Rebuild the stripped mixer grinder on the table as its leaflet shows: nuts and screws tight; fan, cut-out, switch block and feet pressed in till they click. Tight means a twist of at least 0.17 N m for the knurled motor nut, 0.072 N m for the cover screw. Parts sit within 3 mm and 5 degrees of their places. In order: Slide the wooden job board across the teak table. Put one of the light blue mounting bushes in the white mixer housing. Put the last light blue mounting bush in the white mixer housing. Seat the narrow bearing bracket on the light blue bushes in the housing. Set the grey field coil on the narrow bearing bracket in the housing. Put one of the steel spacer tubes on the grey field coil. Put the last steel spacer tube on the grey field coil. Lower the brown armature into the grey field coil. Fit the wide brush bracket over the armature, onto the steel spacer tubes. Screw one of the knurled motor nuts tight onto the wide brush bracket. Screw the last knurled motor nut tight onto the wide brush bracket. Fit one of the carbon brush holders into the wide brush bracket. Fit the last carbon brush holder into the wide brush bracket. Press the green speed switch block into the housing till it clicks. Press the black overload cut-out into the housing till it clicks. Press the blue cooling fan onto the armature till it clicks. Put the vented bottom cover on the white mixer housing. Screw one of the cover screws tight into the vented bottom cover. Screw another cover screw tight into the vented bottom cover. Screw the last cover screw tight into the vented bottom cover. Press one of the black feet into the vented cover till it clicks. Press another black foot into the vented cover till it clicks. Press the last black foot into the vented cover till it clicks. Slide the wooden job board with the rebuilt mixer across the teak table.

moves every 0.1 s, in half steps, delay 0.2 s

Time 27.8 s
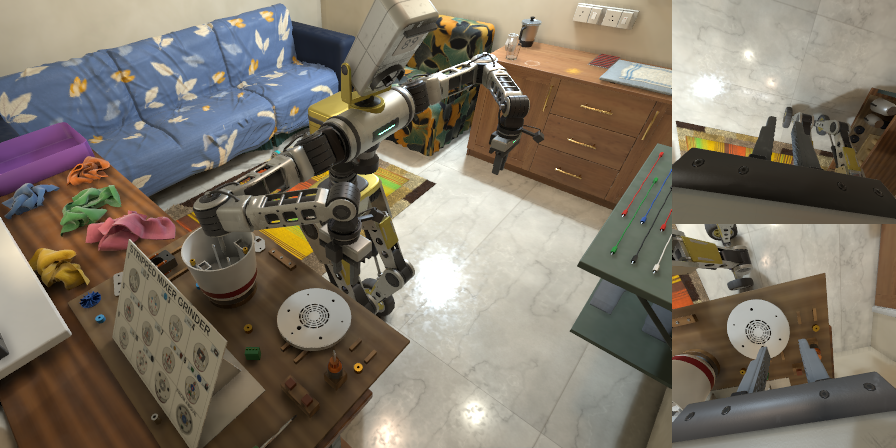C542 R502672396500600500573499432041e433634411 L627682512500600500432500427023e624626585

B488500500
B475500500
B462500500
B451500500
B443500500
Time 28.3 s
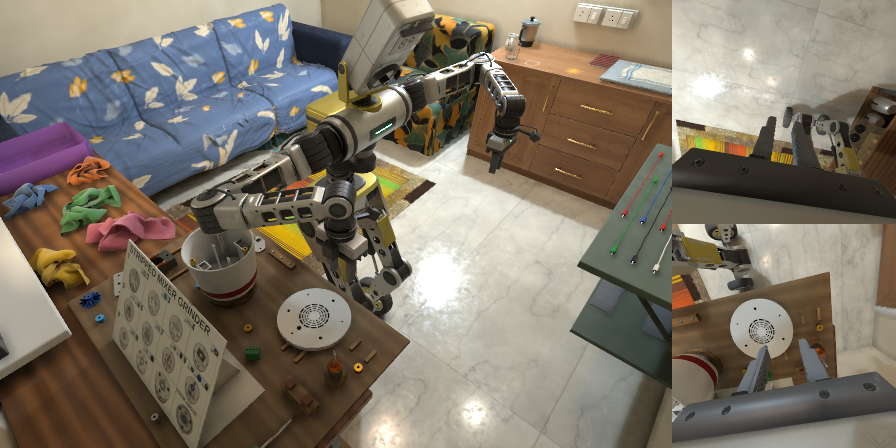C542 R499672399500600500573500432041e430634414 L624682515500600500432500427023e620626588

B438500500
B436500500
B437500500
B441500500
